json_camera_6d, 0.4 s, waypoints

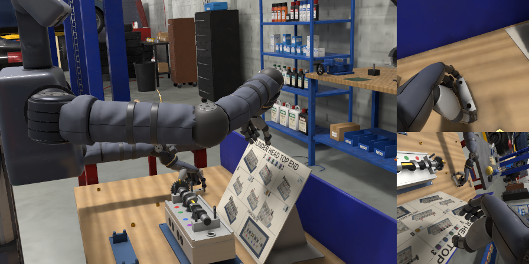R 180 24 1392, 37 82 44, -66 -10 75, 44, tips 15 17 124, 21 76 126, 4 76 125, -12 77 122, -27 78 110. L -18 230 1822, 22 97 -7, -87 16 -46, 52, tips 15 0 124, 15 -91 123, 6 -43 74, -10 -40 66, -22 -40 59. Base. Camera 1452, -5 -97 -23
{"right": {"position": [0.180, 0.024, 1.392], "rotation": [-0.660, 0.559, -0.501, -0.656, -0.104, 0.747], "gripper": 0.044, "thumb": [0.015, 0.017, 0.124], "index": [0.021, 0.076, 0.126], "middle": [0.004, 0.076, 0.125], "ring": [-0.012, 0.077, 0.122], "little": [-0.027, 0.078, 0.110]}, "left": {"position": [-0.018, 0.230, 1.822], "rotation": [0.438, -0.159, -0.885, -0.873, 0.160, -0.461], "gripper": 0.052, "thumb": [0.015, 0.000, 0.124], "index": [0.015, -0.091, 0.123], "middle": [0.006, -0.043, 0.074], "ring": [-0.010, -0.040, 0.066], "little": [-0.022, -0.040, 0.059]}, "base": [0.000, 0.000, 0.000]}

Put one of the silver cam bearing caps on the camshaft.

{"right": {"position": [0.180, 0.024, 1.392], "rotation": [-0.660, 0.559, -0.501, -0.656, -0.104, 0.747], "gripper": 0.044, "thumb": [0.015, 0.016, 0.124], "index": [0.021, 0.077, 0.126], "middle": [0.004, 0.077, 0.125], "ring": [-0.012, 0.076, 0.122], "little": [-0.027, 0.079, 0.110]}, "left": {"position": [-0.019, 0.193, 1.808], "rotation": [0.431, -0.158, -0.888, -0.877, 0.159, -0.454], "gripper": 0.035, "thumb": [0.016, -0.024, 0.124], "index": [0.017, -0.066, 0.123], "middle": [0.006, -0.043, 0.071], "ring": [-0.010, -0.040, 0.063], "little": [-0.021, -0.041, 0.056]}, "base": [0.000, 0.000, 0.000]}
